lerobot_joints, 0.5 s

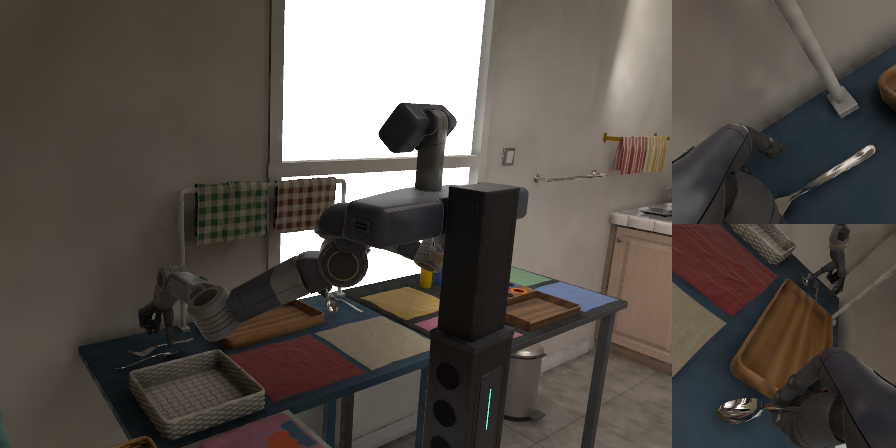R joints 35 65 -62 50 93 -83 -79, 585 -192 77, 2 7 -100, 8 99 7, 0, tips 14 45 123, 22 52 126, 4 51 124, -13 45 121, -27 48 109. L joints 47 66 -77 54 58 -49 9, 666 359 39, 1 -1 -100, -100 -1 0, 91, tips 15 6 125, 23 -98 127, 6 -102 125, -10 -40 66, -21 -39 59. Torso joints 567. Base. Camera -714 974 706, 72 -66 -22, -67 -74 4
{"right_j1.pos": 35.1, "right_j2.pos": 64.8, "right_j3.pos": -62.5, "right_j4.pos": 50.4, "right_j5.pos": 93.3, "right_j6.pos": -83.1, "right_j7.pos": -79.4, "right_grip.pos": 0, "right_thumb_x.pos": 14.3, "right_thumb_y.pos": 45.1, "right_thumb_z.pos": 122.9, "right_index_x.pos": 22.1, "right_index_y.pos": 51.6, "right_index_z.pos": 126.0, "right_middle_x.pos": 3.7, "right_middle_y.pos": 50.7, "right_middle_z.pos": 124.4, "right_ring_x.pos": -12.5, "right_ring_y.pos": 45.3, "right_ring_z.pos": 120.7, "right_little_x.pos": -27.2, "right_little_y.pos": 48.2, "right_little_z.pos": 108.6, "left_j1.pos": 46.8, "left_j2.pos": 65.6, "left_j3.pos": -76.6, "left_j4.pos": 54.4, "left_j5.pos": 57.8, "left_j6.pos": -48.9, "left_j7.pos": 8.6, "left_grip.pos": 95, "left_thumb_x.pos": 15.4, "left_thumb_y.pos": 6.1, "left_thumb_z.pos": 124.6, "left_index_x.pos": 23.3, "left_index_y.pos": -98.4, "left_index_z.pos": 126.6, "left_middle_x.pos": 6.2, "left_middle_y.pos": -102.0, "left_middle_z.pos": 125.5, "left_ring_x.pos": -9.9, "left_ring_y.pos": -40.3, "left_ring_z.pos": 65.9, "left_little_x.pos": -21.2, "left_little_y.pos": -39.1, "left_little_z.pos": 59.3, "t1.pos": 566.6, "forward.pos": 0.0, "left.pos": 0.0, "turn_left.pos": 0.0}

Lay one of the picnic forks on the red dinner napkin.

{"right_j1.pos": 35.1, "right_j2.pos": 64.8, "right_j3.pos": -62.5, "right_j4.pos": 50.4, "right_j5.pos": 93.3, "right_j6.pos": -83.2, "right_j7.pos": -79.4, "right_grip.pos": 0, "right_thumb_x.pos": 15.3, "right_thumb_y.pos": 48.1, "right_thumb_z.pos": 121.8, "right_index_x.pos": 21.0, "right_index_y.pos": 45.8, "right_index_z.pos": 123.9, "right_middle_x.pos": 4.7, "right_middle_y.pos": 50.7, "right_middle_z.pos": 124.4, "right_ring_x.pos": -12.4, "right_ring_y.pos": 46.2, "right_ring_z.pos": 121.7, "right_little_x.pos": -27.3, "right_little_y.pos": 49.7, "right_little_z.pos": 108.7, "left_j1.pos": 47.1, "left_j2.pos": 65.4, "left_j3.pos": -76.6, "left_j4.pos": 54.5, "left_j5.pos": 57.3, "left_j6.pos": -48.4, "left_j7.pos": 9.0, "left_grip.pos": 80, "left_thumb_x.pos": 14.6, "left_thumb_y.pos": -2.2, "left_thumb_z.pos": 124.2, "left_index_x.pos": 23.3, "left_index_y.pos": -92.3, "left_index_z.pos": 125.2, "left_middle_x.pos": 6.1, "left_middle_y.pos": -91.6, "left_middle_z.pos": 125.2, "left_ring_x.pos": -9.9, "left_ring_y.pos": -40.4, "left_ring_z.pos": 66.8, "left_little_x.pos": -21.2, "left_little_y.pos": -39.1, "left_little_z.pos": 60.3, "t1.pos": 566.6, "forward.pos": 0.1, "left.pos": 0.0, "turn_left.pos": 0.0}
